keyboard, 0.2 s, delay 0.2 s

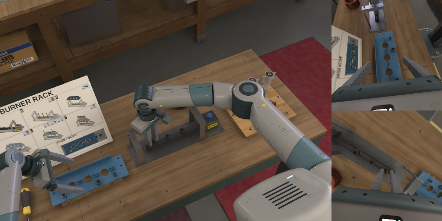R -123 1100 720, 1 100 0, -66 0 -75, 23. L -405 1081 563, 52 83 22, 40 0 -92, 120. Base. Camera 1162, -5 78 62, 100 6 0

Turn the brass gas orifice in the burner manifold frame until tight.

R> x23
